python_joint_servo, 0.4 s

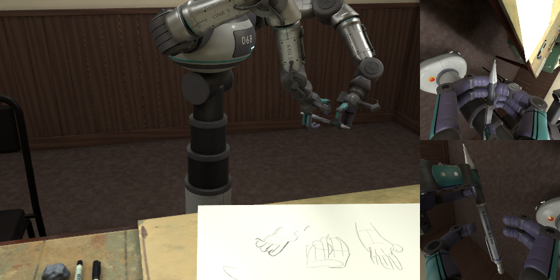R joints 120 -7 30 111 -8 19 141, 326 50 107, 33 53 -78, -34 -70 -62, 27, tips 0 -20 84, 8 19 85, -8 19 85. L joints 105 12 26 75 20 -48 61, 371 35 105, -17 -68 -71, -15 -69 70, 5, tips 0 10 84, 8 -6 84, -8 -6 84. Torso joints 307. Camera 602 -916 484, -50 76 -41, 84 55 0
right.servo_j([2.096, -0.128, 0.525, 1.942, -0.136, 0.335, 2.465])
right.gripper.move(0.027)
right.move_thumb(0.000, -0.020, 0.084)
right.move_index(0.008, 0.019, 0.085)
right.move_middle(-0.008, 0.019, 0.085)
left.servo_j([1.841, 0.209, 0.451, 1.302, 0.355, -0.831, 1.062])
left.gripper.move(0.005)
left.move_thumb(0.000, 0.010, 0.084)
left.move_index(0.008, -0.006, 0.084)
left.move_middle(-0.008, -0.006, 0.084)
torso.move(0.307)

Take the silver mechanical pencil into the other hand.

right.servo_j([2.157, -0.071, 0.525, 2.035, -0.144, 0.347, 2.453])
right.gripper.move(0.028)
right.move_index(0.008, 0.020, 0.085)
left.gripper.move(0.000)
left.move_thumb(0.000, 0.004, 0.079)
left.move_index(0.008, -0.001, 0.082)
left.move_middle(-0.008, -0.001, 0.082)
